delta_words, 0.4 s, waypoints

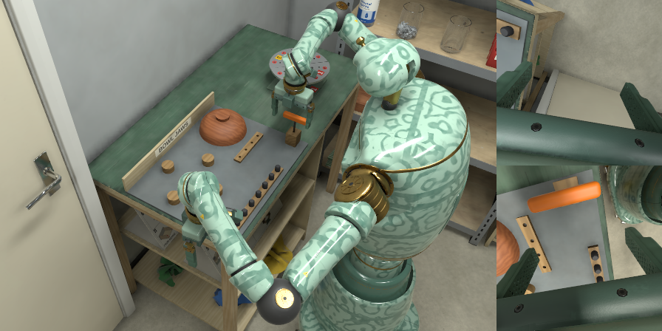R 158 1014 1142, 1 100 1, 86 -1 -51, 107. L -90 1010 665, 1 100 -1, -39 0 -92, 110. Base. Camera 1178, 2 74 68, 100 -2 0

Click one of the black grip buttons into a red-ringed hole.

R left 31 down 51 near 73 tipleft 1 close 49 L right 0 tipaway 0
